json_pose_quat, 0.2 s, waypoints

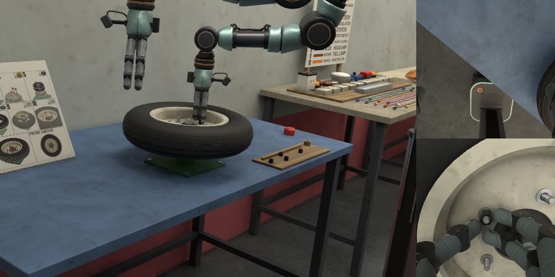R 488 -319 140, 0 0 -100, 2 100 0, 6, tips 0 -13 144, 12 17 147, -12 3 143. L 637 90 314, 0 0 -100, 0 -100 0, 126, tips 0 75 145, 12 -74 147, -12 -74 147. Base. Camera 506 1303 528, -3 -96 -27, -100 1 9
{"right": {"position": [0.488, -0.319, 0.140], "rotation": [0.002, 0.010, 1.000, 0.002], "gripper": 0.006, "thumb": [0.000, -0.013, 0.144], "index": [0.012, 0.017, 0.147], "middle": [-0.012, 0.003, 0.143]}, "left": {"position": [0.637, 0.090, 0.314], "rotation": [0.001, -1.000, 0.000, 0.001], "gripper": 0.126, "thumb": [0.000, 0.075, 0.145], "index": [0.012, -0.074, 0.147], "middle": [-0.012, -0.074, 0.147]}, "base": [0.000, 0.000, 0.000]}

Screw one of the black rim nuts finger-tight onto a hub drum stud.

{"right": {"position": [0.488, -0.318, 0.142], "rotation": [0.001, -0.049, 0.999, 0.002], "gripper": 0.007, "index": [0.012, 0.015, 0.146], "middle": [-0.012, 0.008, 0.144]}, "left": {"position": [0.638, 0.090, 0.314]}}
